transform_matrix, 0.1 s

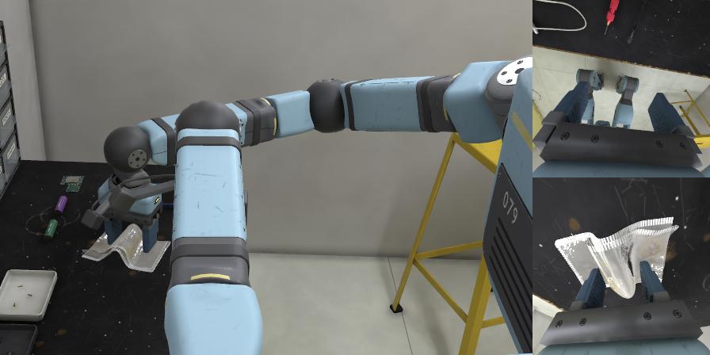R 654 -376 764, 0 0 -100, 95 -30 0, 55. L 509 -44 967, 0 0 -100, 0 -100 0, 94. Camera 471 736 1540, -3 -86 -50, -100 1 5
right matrix: 0.297 0.955 -0.002 0.654 0.955 -0.297 -0.001 -0.376 -0.002 -0.001 -1.000 0.764; gripper: 0.055
left matrix: 1.000 0.000 0.000 0.509 0.000 -1.000 -0.001 -0.044 0.000 0.001 -1.000 0.967; gripper: 0.094

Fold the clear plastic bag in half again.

right matrix: 0.297 0.955 -0.002 0.654 0.955 -0.297 -0.001 -0.376 -0.002 -0.001 -1.000 0.766; gripper: 0.045
left matrix: 1.000 0.000 0.000 0.509 0.000 -1.000 0.000 -0.045 0.000 0.000 -1.000 0.967
